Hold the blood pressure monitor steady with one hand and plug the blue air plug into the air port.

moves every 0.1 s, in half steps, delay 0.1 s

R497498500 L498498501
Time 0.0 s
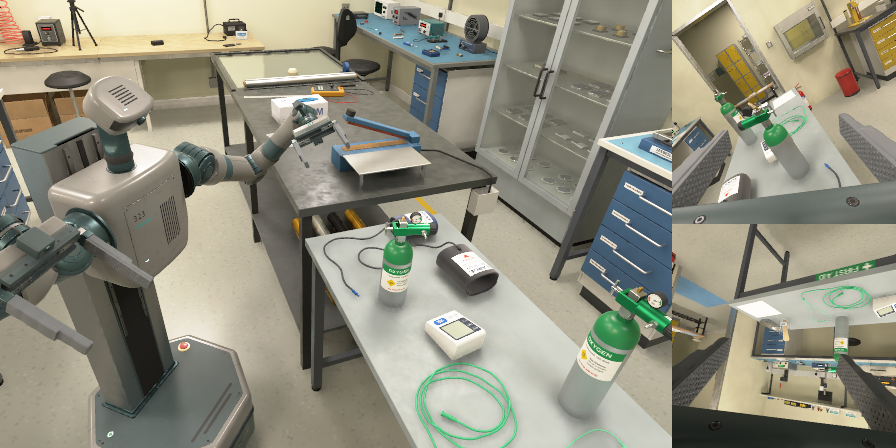C533 R423623373583551477527499596128e318640342 L498646565532511406411538475128e423702645

R498496501 L497496500
R498490501e500492500 L497490500e500492500
R498482501e500482500 L497480500e500482500
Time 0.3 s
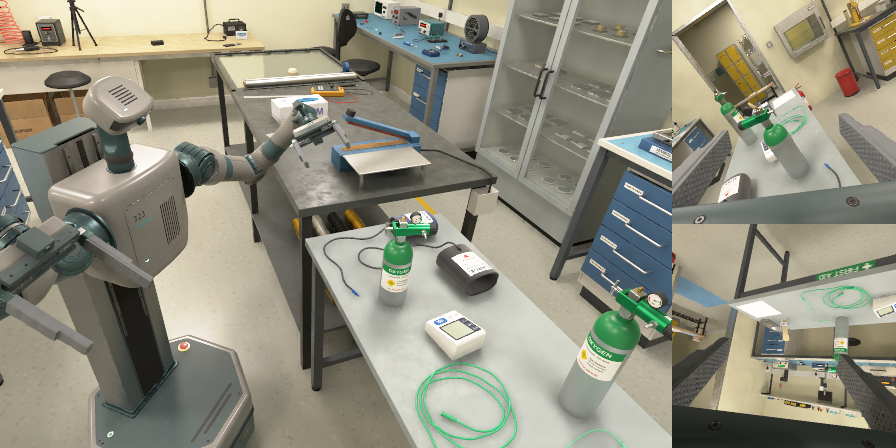C533 R423622373583551477527499596128e318639342 L498646565532511406411538475128e424702645

R497470500e502474499 L498470501e500472500
R497460500e502464499 L498460501e500460500
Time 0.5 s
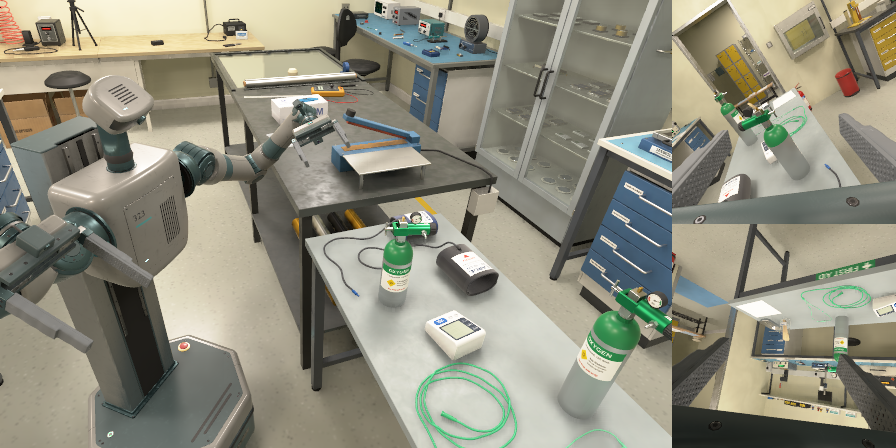C533 R423621373583551477527499596128e318637342 L498644565532511406411538475128e424700645

R497450500e498452501 L498450501e500452500
R497440502e495440503 L497440500e501442502
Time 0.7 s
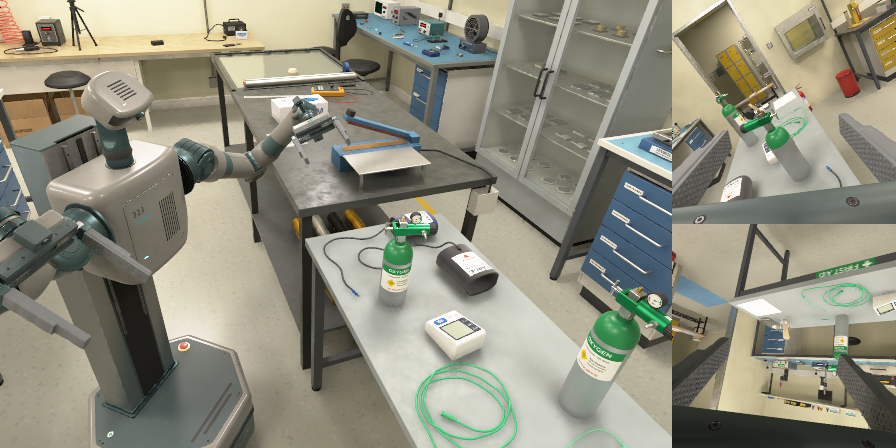C533 R423618373583551477527499596128e318634342 L499641565532511406411538475128e424696645

R497434502e492432506 L497434500e504438502
R497434502e493432505 L497434500e504438502
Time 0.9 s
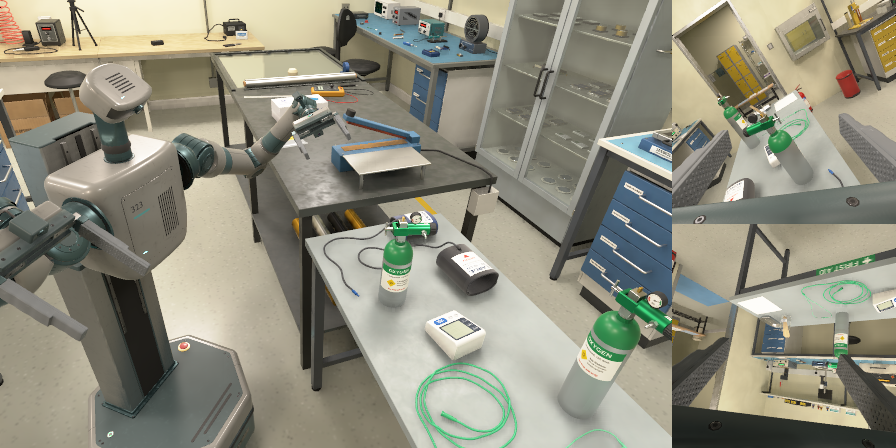C533 R423613373583551477527499596128e317628342 L499636565532511406411538475128e424691645

R497438500e497438502 L498438501e503442500
R497440500e497440502 L498438501e501442502
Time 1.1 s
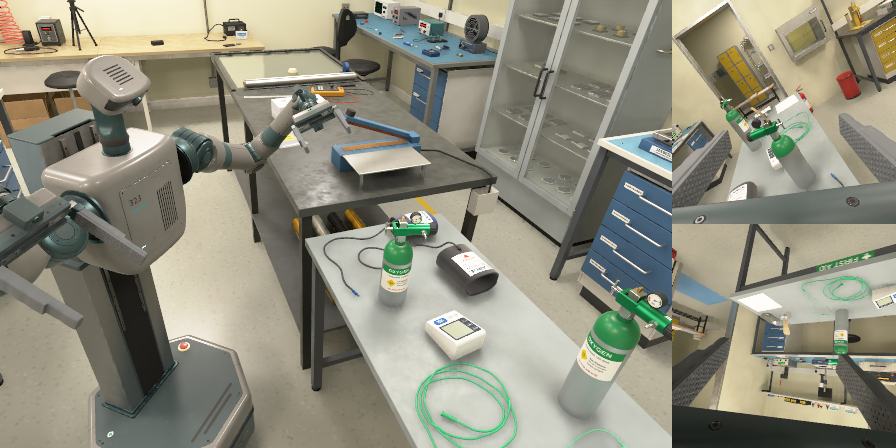C533 R423608373583551477527499596128e317623343 L498631565532511406411538475128e424686645

R497444500e500446500 L498442501e500446500
R497442500e500446500 L497442500e500444500
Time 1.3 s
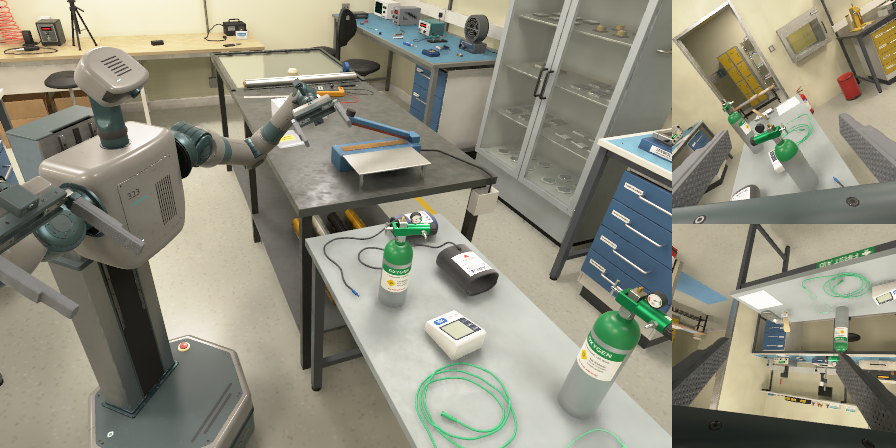C533 R423603373583551477527499596128e316618343 L499626565532511406411538475128e424681646

R497442500e500444500 L496442501e500444500
R497442500e500446500 L497444500e500446500
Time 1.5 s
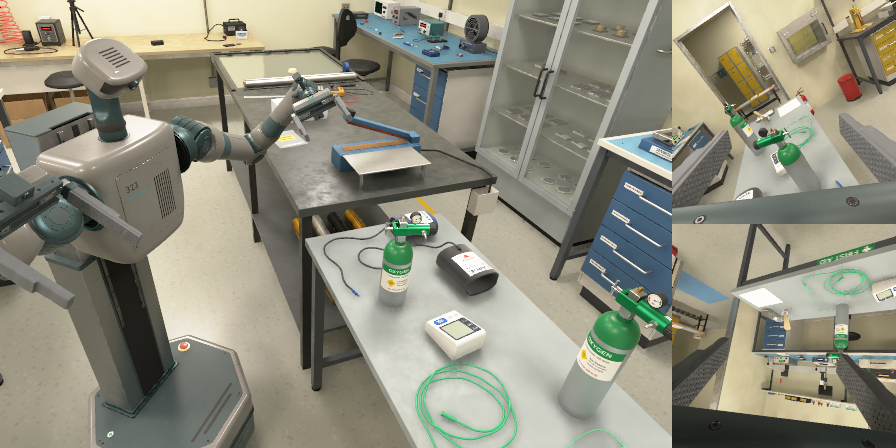C533 R423599373583551477527499596128e317614343 L499622565532511406411538475128e424677646

R498446501e500446500 L497446500e500448500
R498448501e500448500 L497448500e500448500
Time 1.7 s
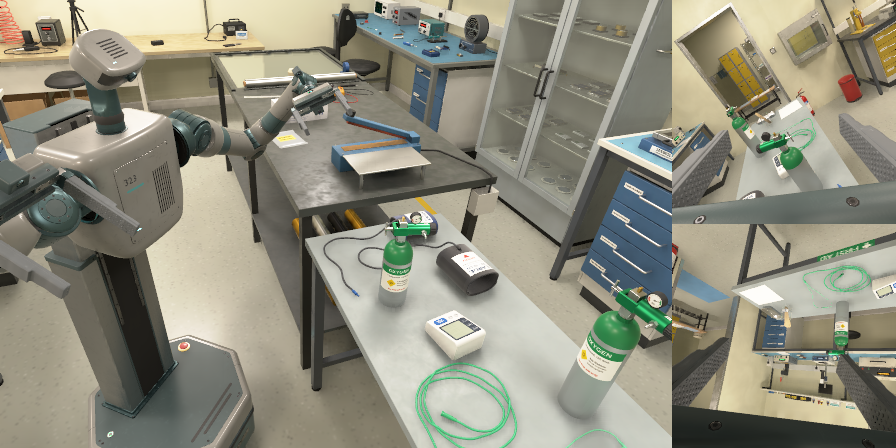C533 R423594373583551477527499596128e316609343 L498617565532511406411538475128e424673646

R498448501e500448500 L498446501e500448500
R497446500e502450499 L498446501e500448500
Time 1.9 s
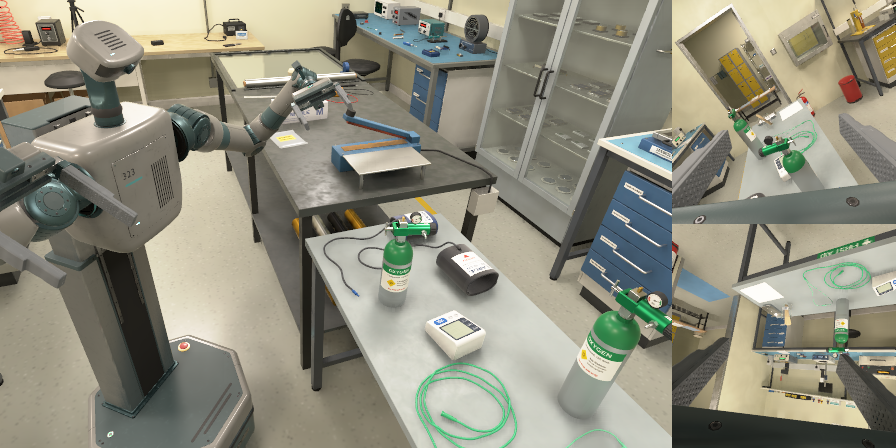C533 R423589373583551477527499596128e316605343 L499612565532511406411538475128e424669646

R496446501e502450499 L497446502e500448500
R497446500e500450500 L496446501e500448500
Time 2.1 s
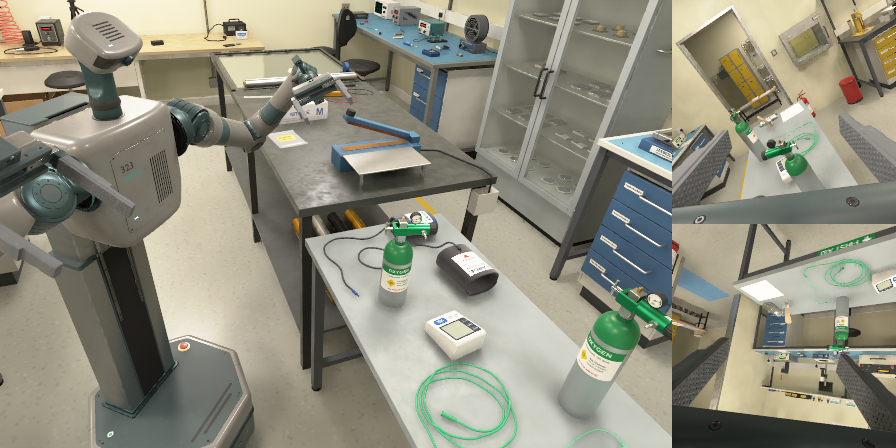C533 R423586373583551477527499596128e317601343 L499609565532511406411538475128e424664646

R497448500e500448500 L497446500e500448500
R498448501e500448500 L497448500e499448498
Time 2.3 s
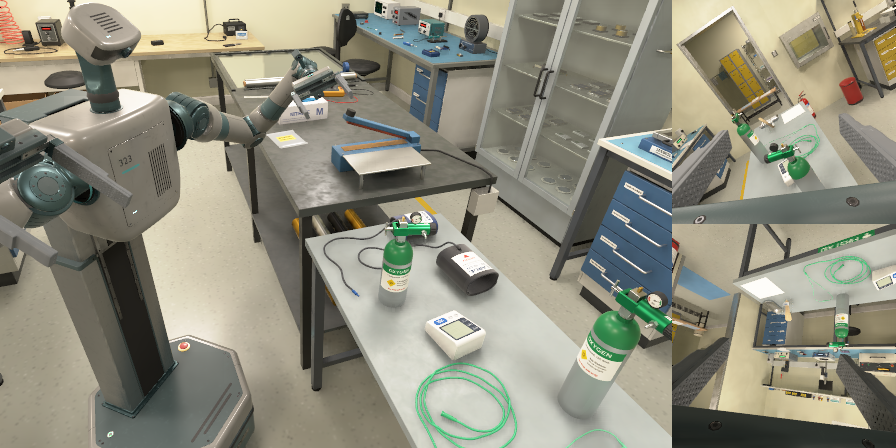C533 R423581373583551477527499596128e316597343 L498605565532511406411538475128e424660646

R497444502e500446500 L497444500e499446498
R497442502e500444500 L498442501e499444498
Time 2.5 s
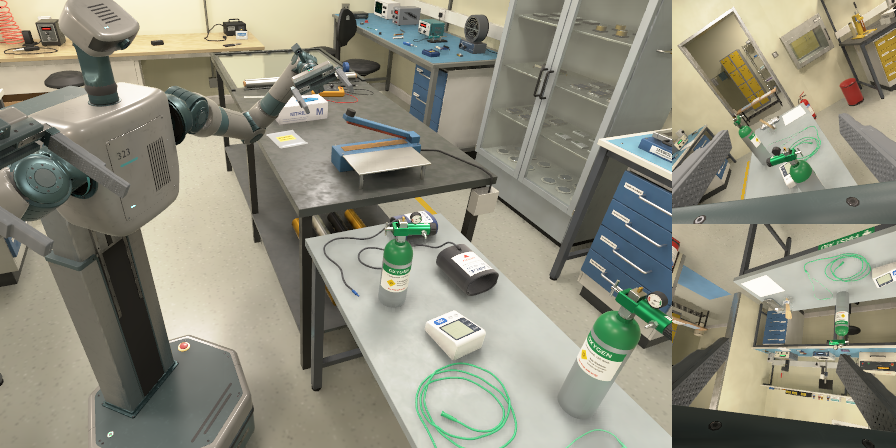C533 R423577373583551477527499596128e317592343 L498601565532511406411538475128e424656645

R497440500e502444499 L498440501e500442500
R497442500e502444499 L498442501e500442500
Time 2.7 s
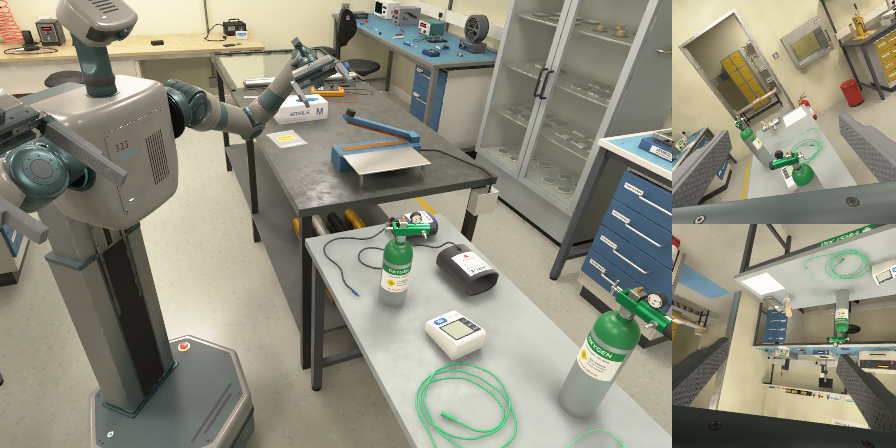C533 R423571373583551477527499596128e316588343 L499595565532511406411538475128e424651645

R497442500e500444500 L497440500e500442500
R497440500e500442500 L497440500e500442500
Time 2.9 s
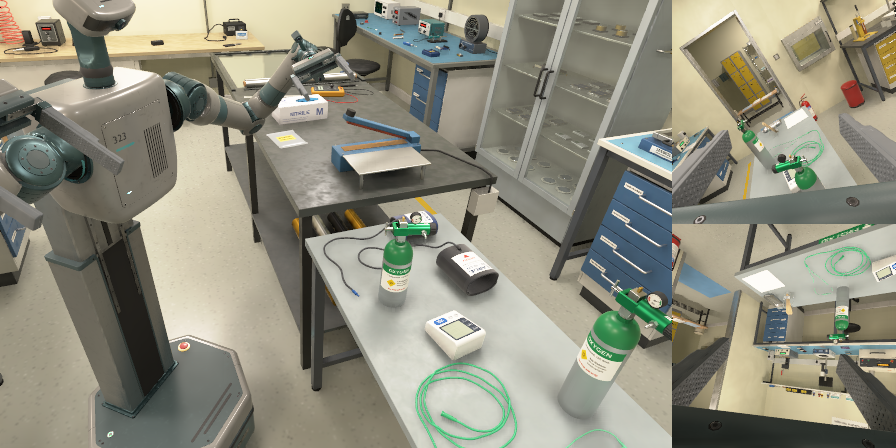C533 R423568373583551477527499596128e317583343 L499592565532511406411538475128e424647645

R496440501e500442500 L496440501e500442500
R497442500e500442500 L496440501e500444500
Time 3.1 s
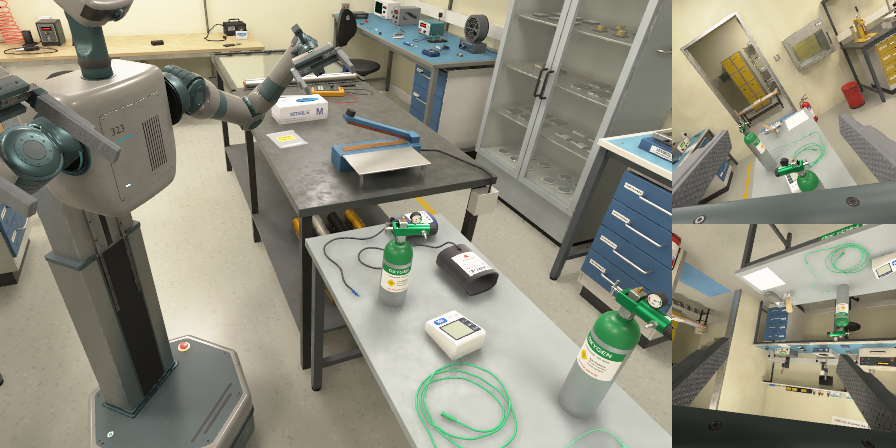C533 R423563373583551477527499596128e317579343 L499587565532511406411538475128e424642645

R498444501e500444500 L496442501e500444500
R498444501e502446499 L497444500e500446500
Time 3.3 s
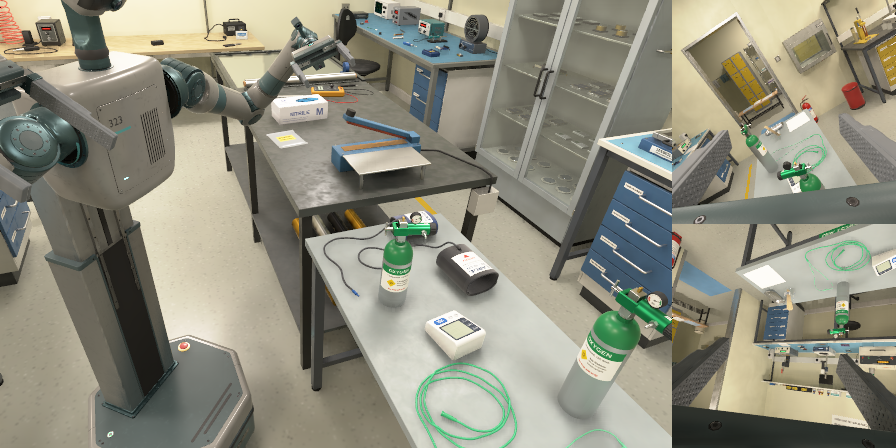C533 R423558373583551477527499596128e317574343 L498581565532511406411538475128e424637645

R497446502e502450499 L498448501e499448498
R496452501e507458495 L498452501e496452498
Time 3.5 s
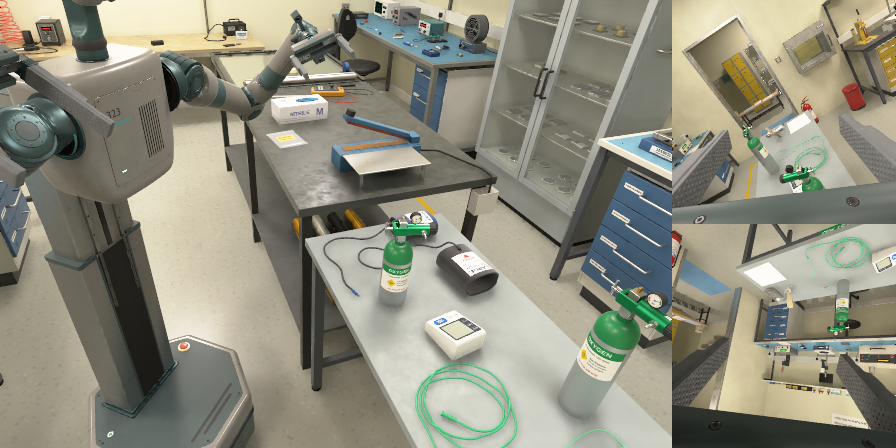C533 R423554373583551477527499596128e317570342 L498578565532511406411538475128e424633645

R497460500e510468493 L498460501e495458496
R497472500e508476494 L497470500e496468498
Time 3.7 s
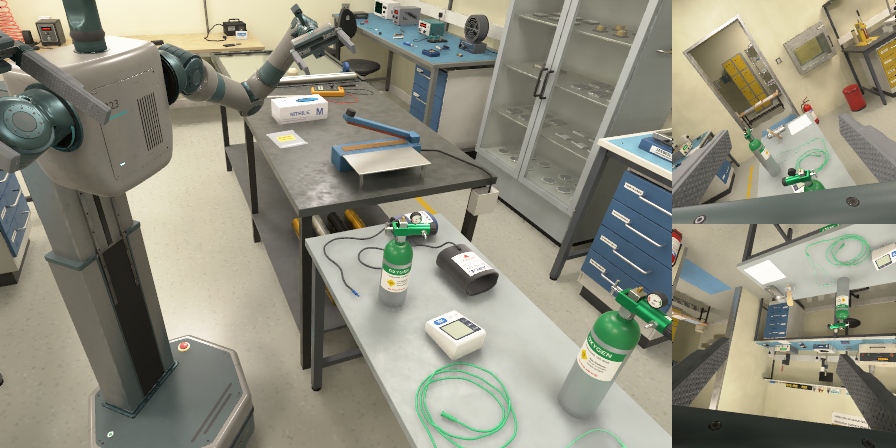C533 R423551373583551477527499596128e317567342 L499574565532511406411538475128e424629645

R497482500e505486497
hold
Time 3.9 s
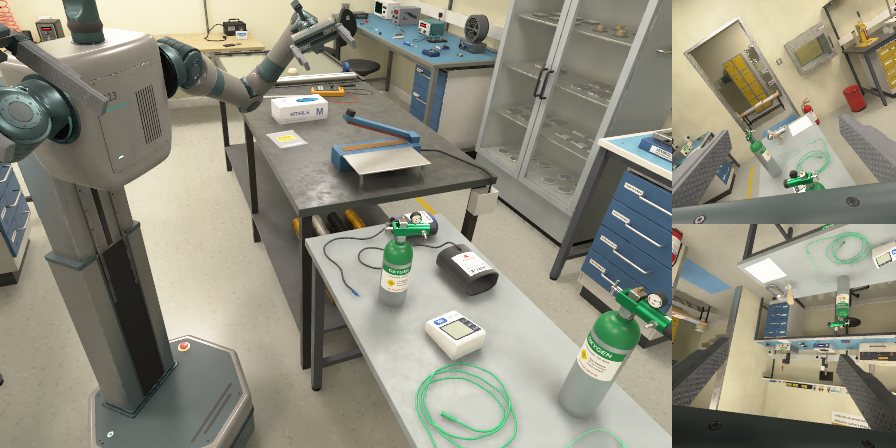C533 R423549373583551477527499596128e318565342 L499572565532511406411538475128e424627645

hold
L497496502
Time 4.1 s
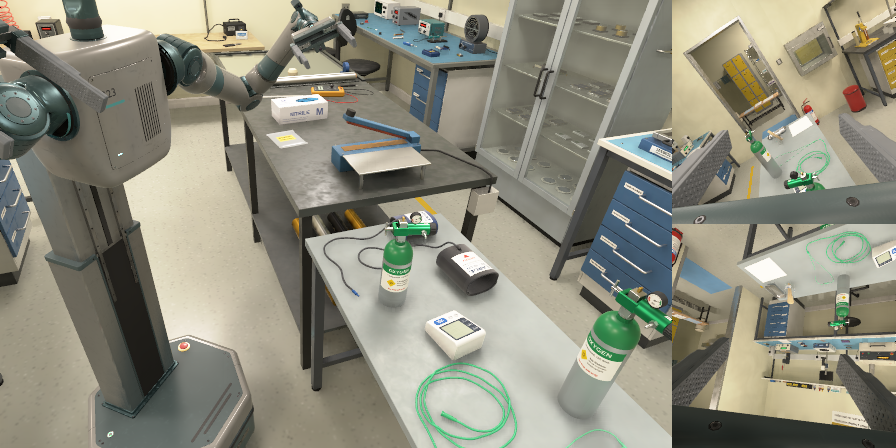C533 R423548373583551477527499596128e318565342 L499571565532511406411538475128e423627645

hold
hold
hold
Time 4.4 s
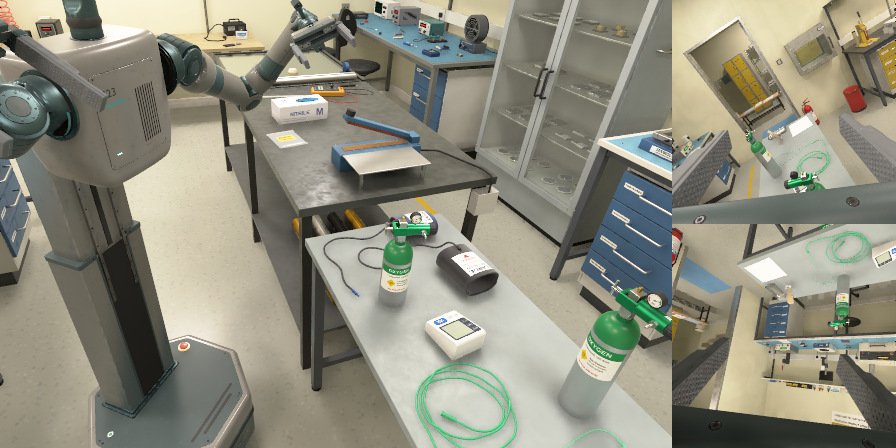C533 R423548373583551477527499596128e318565342 L499571565532511406411538475128e423627645

B501500501
B507499503
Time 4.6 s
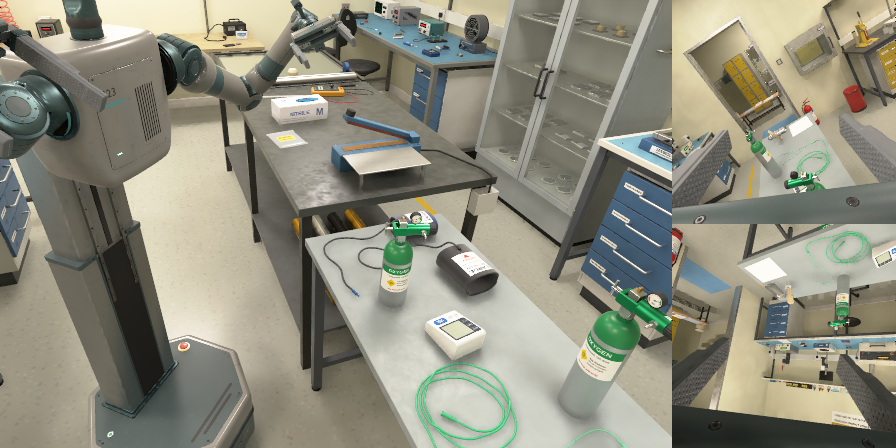C533 R423548373583551477527499596128e318565342 L499571565532511406411538474128e423627645

B516497507
B527495512
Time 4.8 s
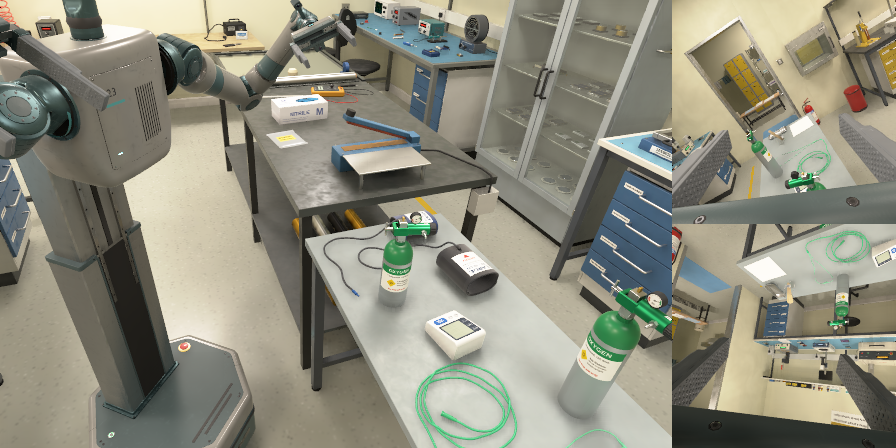C533 R427547372584550478526500597128e322565340 L500571565533511406412538473128e425627644

B537493516
B546491520
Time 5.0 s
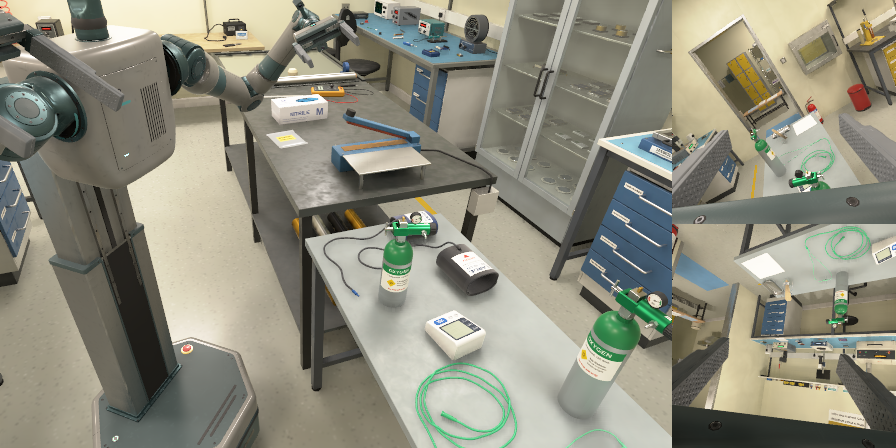C533 R434547370584550479524500597128e332565335 L504571565535511407412538472128e428627642

B554490523
B559490526
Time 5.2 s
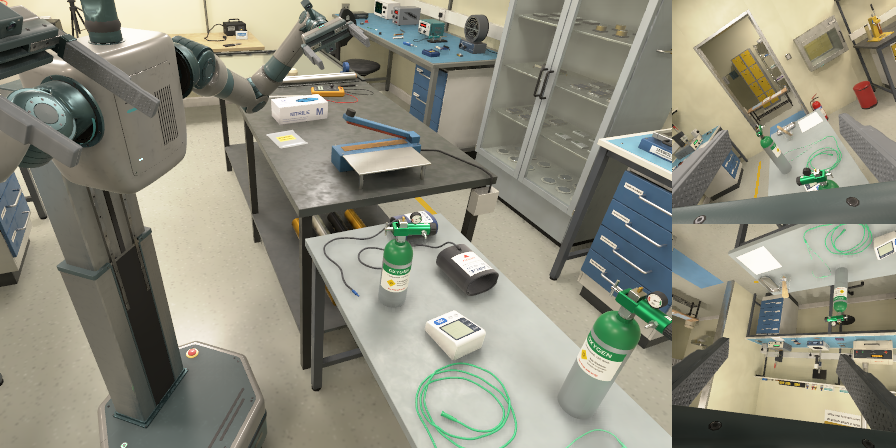C533 R449548366584550482521499598128e347565329 L512571563538511408413538469128e433627638

B563490528
B564489529
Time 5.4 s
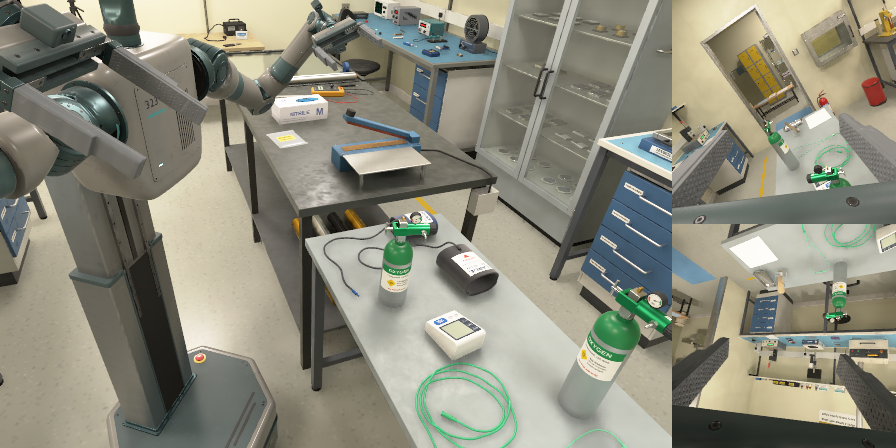C533 R466548363585551486517499599128e365565322 L521571562541511410414538465128e438627634

B565489529
B563489528
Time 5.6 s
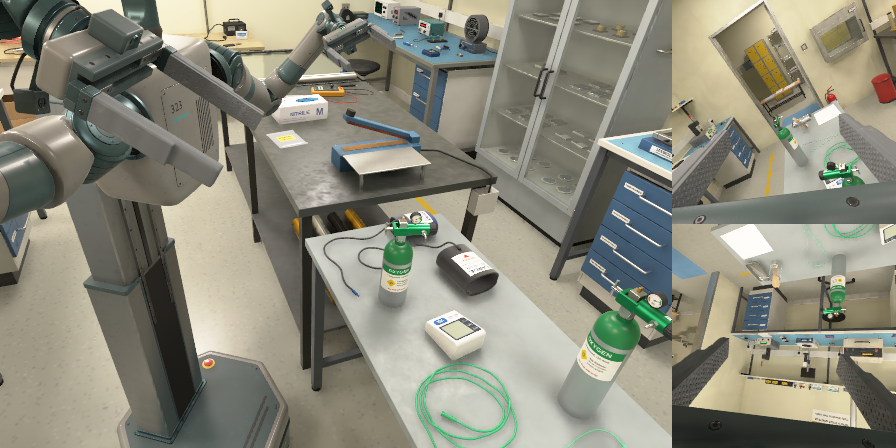C533 R488548360586551490512499599128e385565315 L533571562546511412416538461128e445627630

B560490526
B554490524
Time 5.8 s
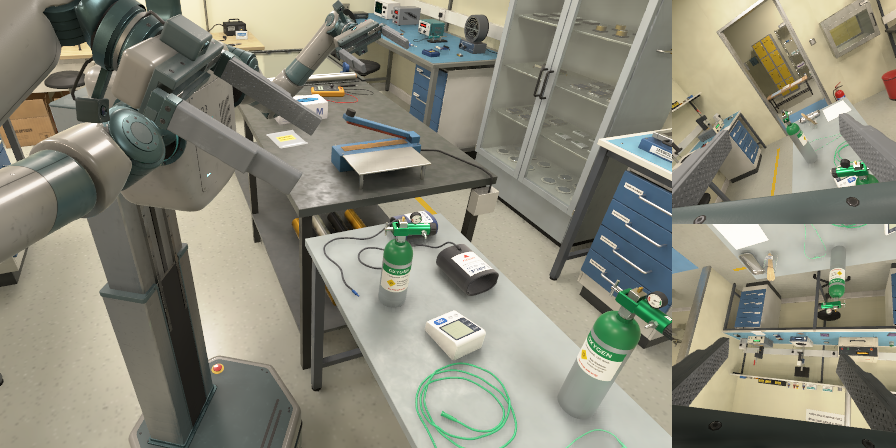C533 R501548359586551492509499600128e403565310 L540571562549512413417538459128e451627627

B547492521
B539493518
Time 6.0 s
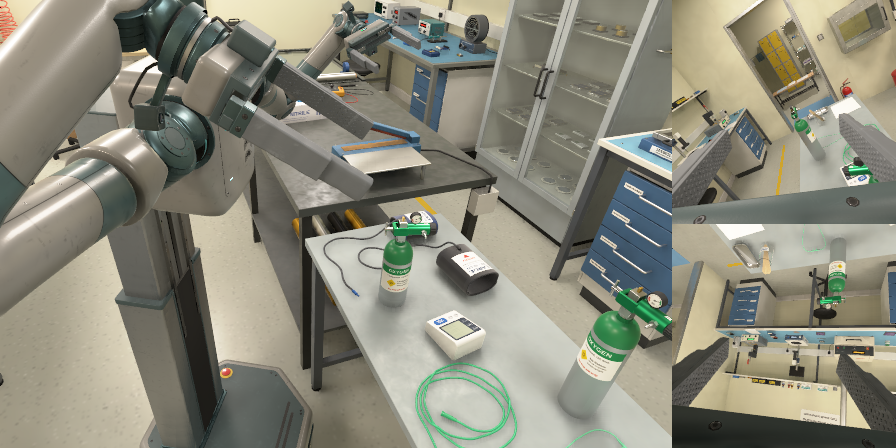C533 R515548358586551495506499600128e418565306 L547571562551512415419538456128e456627624

R491496504 B530495513
B519496509
